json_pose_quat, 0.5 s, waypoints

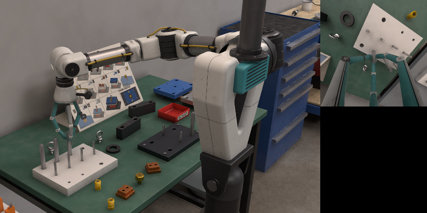R 638 -3 956, 0 0 -100, 1 100 0, 11, tips 0 -11 199, 12 7 199, -10 5 199. Base. Camera -461 926 1735, 54 -73 -42, -79 -61 3
{"arm": {"position": [0.638, -0.003, 0.956], "rotation": [0.001, 0.005, 1.000, 0.000], "gripper": 0.011, "thumb": [0.000, -0.011, 0.199], "index": [0.012, 0.007, 0.199], "middle": [-0.010, 0.005, 0.199]}, "base": [0.000, 0.000, 0.000]}

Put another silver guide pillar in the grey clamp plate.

{"arm": {"position": [0.639, -0.002, 0.970], "gripper": 0.000, "thumb": [0.000, 0.000, 0.195], "index": [-0.001, 0.000, 0.194], "middle": [0.004, -0.002, 0.194]}}
